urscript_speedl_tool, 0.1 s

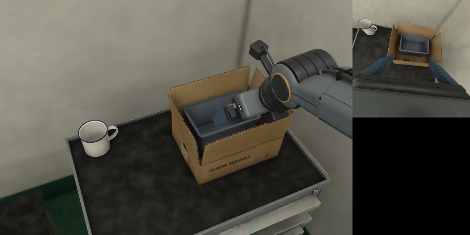R 149 568 543, -15 82 55, 94 -7 35, 127. Camera 858, -1 73 68, 100 2 0

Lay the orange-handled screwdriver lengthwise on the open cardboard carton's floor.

speedl(in_tool([-0.014, -0.001, -0.023, -0.01, 0.18, 0.01]), a=5)
rq_move(2)
